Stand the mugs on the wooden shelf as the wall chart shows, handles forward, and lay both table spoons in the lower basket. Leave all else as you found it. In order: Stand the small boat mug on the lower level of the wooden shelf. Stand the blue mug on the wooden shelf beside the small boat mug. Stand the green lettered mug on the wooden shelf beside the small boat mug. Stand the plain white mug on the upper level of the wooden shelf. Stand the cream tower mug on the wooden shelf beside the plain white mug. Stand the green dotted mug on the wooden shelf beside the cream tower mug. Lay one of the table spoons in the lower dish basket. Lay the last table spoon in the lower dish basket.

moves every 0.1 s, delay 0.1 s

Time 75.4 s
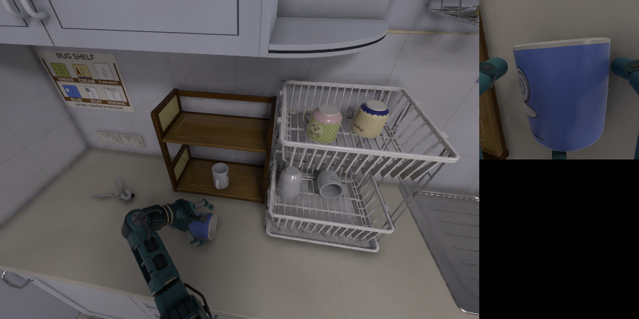C542 R459673361533589532434546440122t500431652i560535653m440534653e468642280 E499541

R494481493
R493476491501501502500
R495479492502503505500
R500485495505505509500
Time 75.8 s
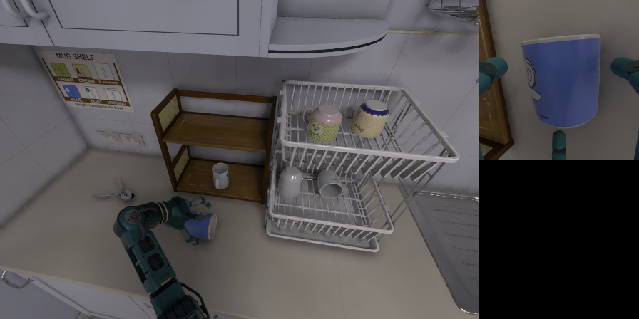C542 R457666359532589533433545441122t500431652i560535653m440534653e467642280 E499541

R505490497507508515500
R511493498509512522500
R514492497511515527500
R517494496512517531500
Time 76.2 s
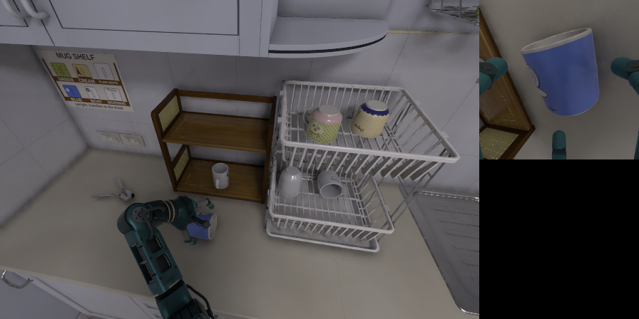C542 R459661357514591540416532456122t500431652i560535653m440534653e470643279 E499541

R516496494512519534500
R516498493511521535500
R514500493509522535500
R513502493506523536500
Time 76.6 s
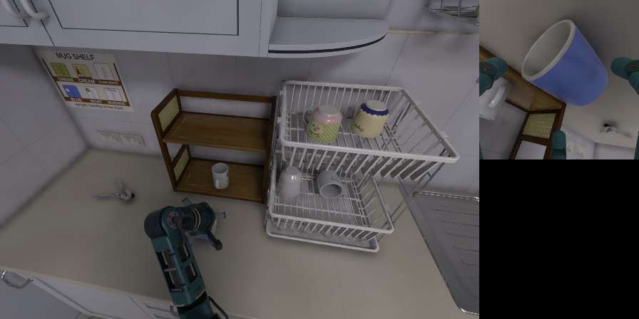C542 R464660355485582555402493484122t500431652i560535653m440534653e479648274 E499541

R513503492504523537500
R513504492503524538500
R512505492501525538500
R510505493498526539500
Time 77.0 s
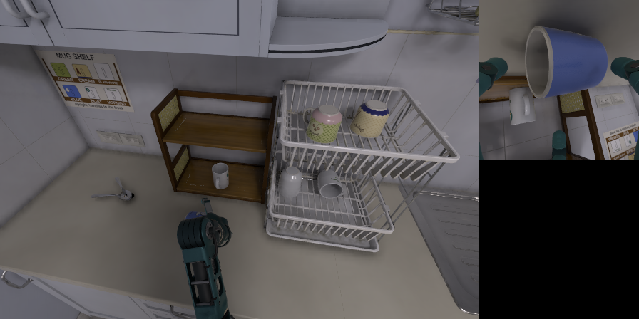C542 R469661353466565568419444513122t500431652i560535653m440534653e488652266 E499541

R509505494495526540500
R508505494491525541500
R508504495488525541500
R507503496485524541500
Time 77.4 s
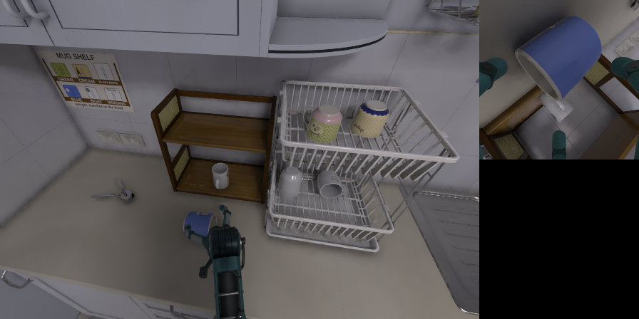C542 R472662351461551577463415538122t500431652i560535653m440534653e494654258 E499541

R505503497482523541500
R504502499479522540500
R503501500477522539500
R504499501476521538500
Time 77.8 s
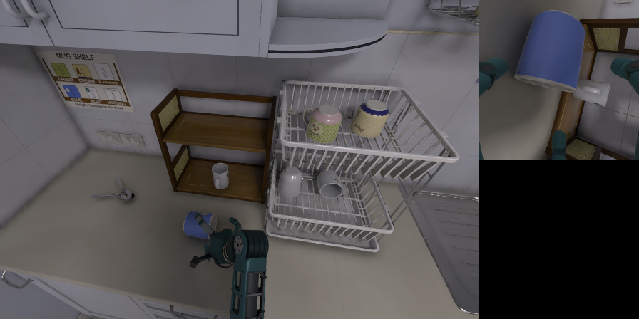C542 R475663349460547579529425560122t500431652i560535653m440534653e497654257 E499541

R504499502474521537500
R503498503472520536500
R503498503471519535500
R503498504471518534500
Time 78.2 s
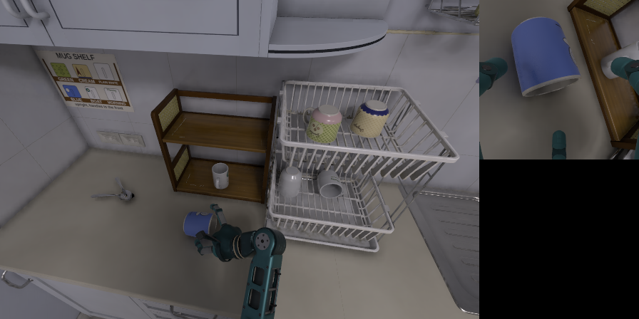C542 R476663350456554572578485560122t500431652i560535653m440534653e499654260 E499541

R503499504470517533500
R503500505469516532500
R503501505468516531500
R502502505469514529500
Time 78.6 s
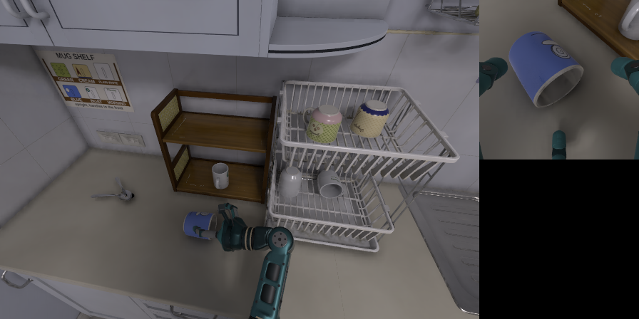C542 R478663352445559559583545533122t500431652i560535653m440534653e502653263 E499541

R501502505471512527500
R501502504475509523500
R500502503478507519500
R500502503482506515500
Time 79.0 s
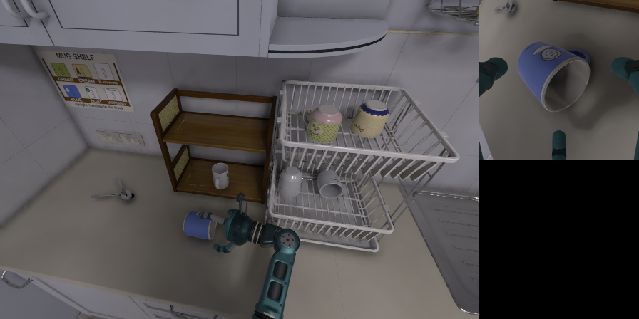C542 R478663353433558546565576500122t500431652i560535653m440534653e504652265 E499541

R500502503486505512500
R500502502493503507500
hold
R500500500500500500500
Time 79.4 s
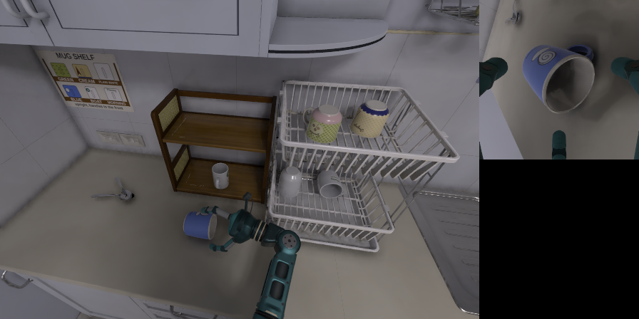C542 R478664354425554540550584480122t500431652i560535653m440534653e504652266 E499541

hold
hold
R492506504t500502500i498499500m501499500
R485512508501500500500t500504500i497498500m503498500
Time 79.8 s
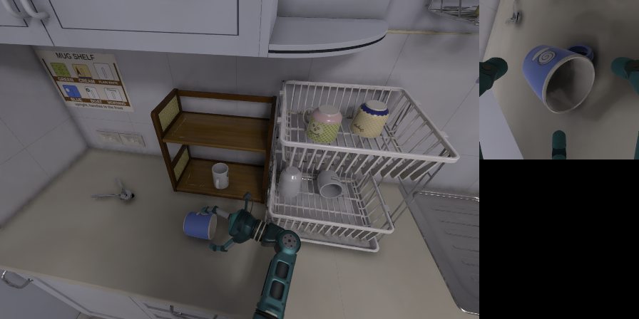C542 R478664354425554540550584480122t500431652i560535653m440534653e504652266 E499541

R480515510i496498500
R481514510t500507501i491495501m509495501
R484511508t500499500i499499500m501499500
R488508506t500504500i492495500m508495500
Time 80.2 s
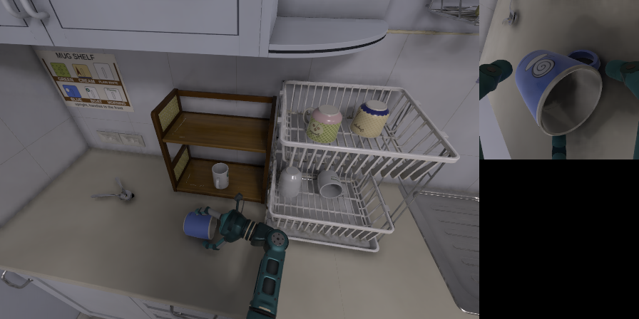C542 R470670358425553540550584480108t500437653i554531653m446531653e503652268 E499541

R493504503t500498499i503502499m497502499
hold
R500500500t500498500
Ri502501500
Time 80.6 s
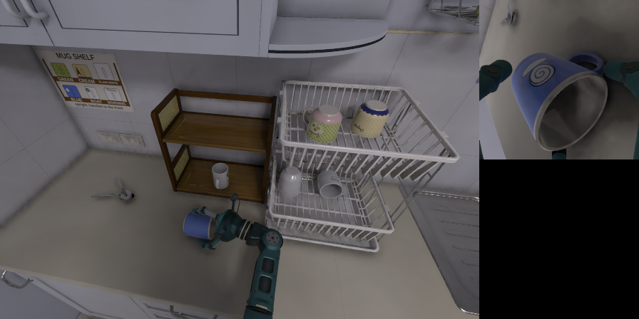C542 R467671359426553540550584480111t500435652i555532653m445532653e502651269 E499541

Rt500505500i497498500m503499500
Rt500507500i496497500m504497500
Rm505497500
Rt500502500i496497500m505497500
Ri496497500m505497500
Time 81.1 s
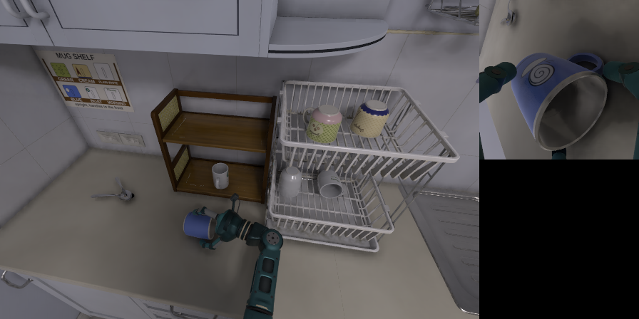C542 R467671359426553540550584480104t500441652i553531652m447531652e502651269 E499541

Rt500501500i496497500m505497500
Rt500502500i496497500m505497500
Rt500503500i496497500m501500500
Rt500503500i499500500
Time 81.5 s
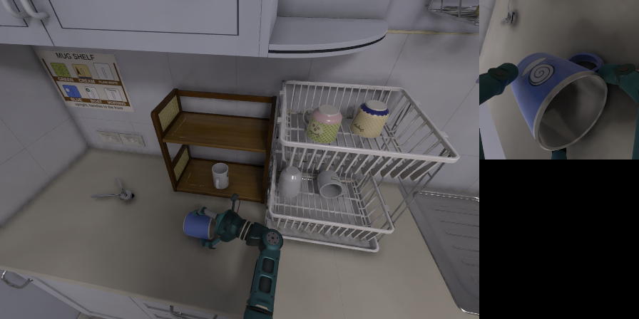C542 R467671359426553540550584480096t500443652i548528652m452527652e502651269 E499541

Rt500504500
Rt500505500
Rt500505500
Rt500505500
Rt500505500
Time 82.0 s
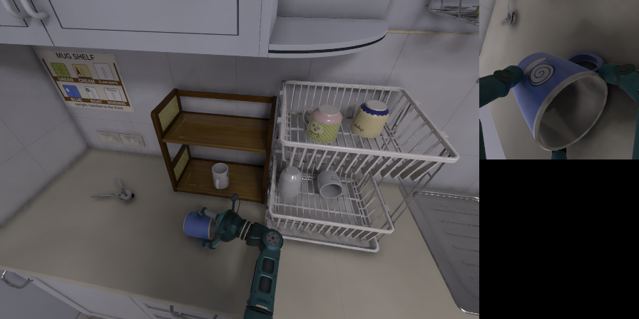C542 R467671359426553540550584480091t500449652i548528652m452528652e502651269 E499541

Rt500501500i498499500m502499500
Rt500512498i483490498m517490498
Rt500524494i468482492m532481492
Rt500532490i459477486m542476485
R500499500t500531491i461478487
